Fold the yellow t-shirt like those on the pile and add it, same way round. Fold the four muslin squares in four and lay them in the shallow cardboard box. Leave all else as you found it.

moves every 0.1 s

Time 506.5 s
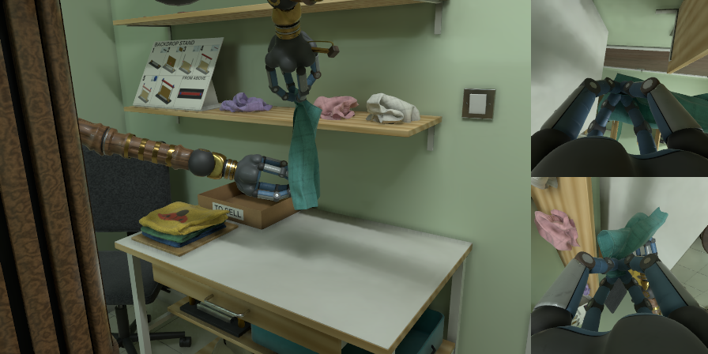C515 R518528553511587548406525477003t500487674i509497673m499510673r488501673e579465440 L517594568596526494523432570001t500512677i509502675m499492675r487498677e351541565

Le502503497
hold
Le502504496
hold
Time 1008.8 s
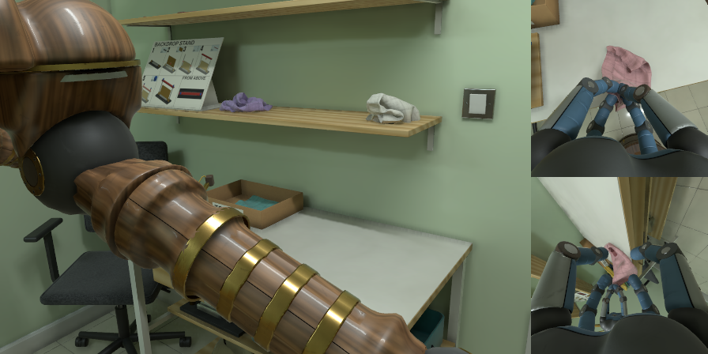C515 R505628476503554584401513495059t500460678i540500678m500539678r460500678e532565320 L468618527557569545582449474000t500504678i513500676m500486678r487501676e344566556

R506492502501500509500t500499500i500500501m500501500r500500501 L501486506498502503500
R504493502501499508500t500502499i496500499m500497499r504500499 L500487505498502502500
R503494502501499506500t500498502i503500502m500503502r497500502 L500490504498501501500
R502496502501500504500t500499501r498500501 L500494503499501501500
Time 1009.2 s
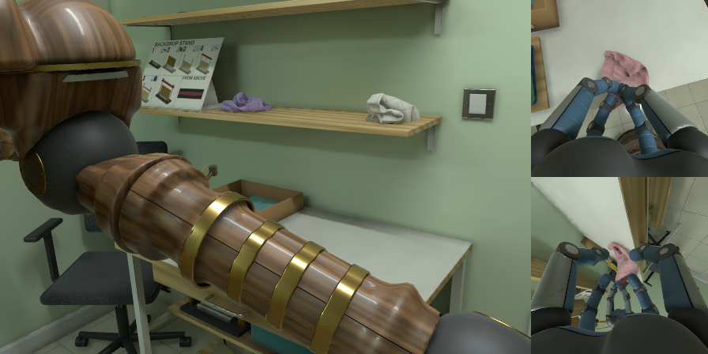C515 R507625477496553585400501495058t500461678i538500678m500538678r462500678e536558321 L468613529556572542583451474000t500504678i513500676m500486678r487501676e344559558

Ri503500501 L500496501
hold
R499499499m500501500
L498500500
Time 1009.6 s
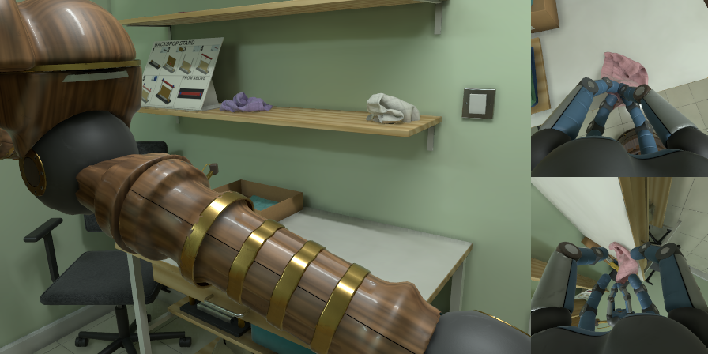C515 R507625477496553585400500495060t500460679i540500679m500540679r461500679e536557321 L469613529556572541583451473000t500504678i513500676m500486678r487501676e344558559

hold
hold
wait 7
R498500500500500498500 L498503498500500499500
R496501501499499496500t500499500i501500500r499500500 L497507497501499498500
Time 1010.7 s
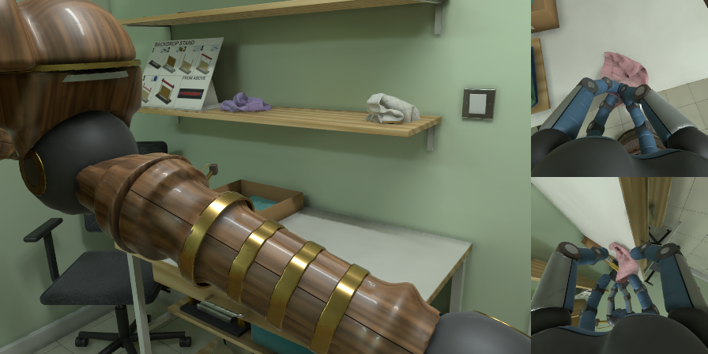C515 R507625477497553585400502495060t500460679i540500679m500540679r461500679e535558321 L468613529556572541583451473000t500504678i513500676m500486678r487501676e343559559

R494503501499498494500 L495512495502499498500
R493504501499498492500i501500500m500501500r498500500 L494515494502499497500e496518493
R492505501499498490500 L493516494502498497500
R491505502499498490500t500499500i501500500m500502500r498500500e496517505 L493516493502498497500
